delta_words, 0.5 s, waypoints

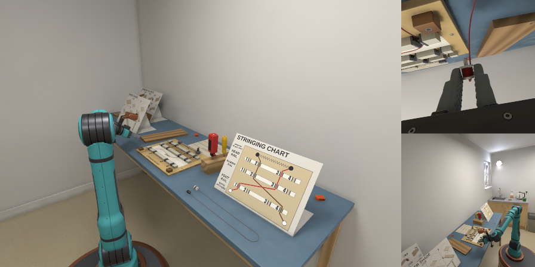R -420 561 1389, 66 51 55, -64 0 77, 17. Base. Camera 662, 1 36 93, 100 -2 0

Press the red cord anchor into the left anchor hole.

R right 21 down 40 near 34 tipaway 3 tipright 4 close 17 B500500500
